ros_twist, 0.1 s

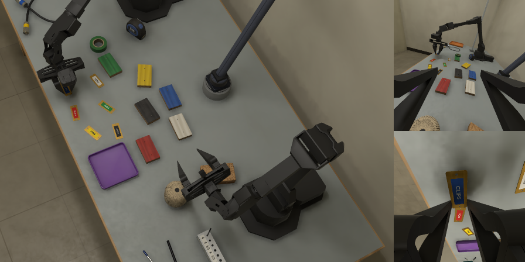R 488 -183 40, -1 32 -95, -100 1 1, 23. L 277 281 209, 6 -98 -16, -98 -9 16, 66. Camera 692 787 1603, -30 -36 -88, -88 46 11

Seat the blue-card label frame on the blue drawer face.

right_twist: {linear: {x: -0.185, y: 0.100, z: 0.034}, angular: {x: 0.00, y: 0.00, z: 0.00}}
right_gripper: {position: 0.021}
left_twist: {linear: {x: 0.000, y: 0.000, z: 0.000}, angular: {x: 0.00, y: 0.00, z: 0.00}}
left_gripper: {position: 0.066}
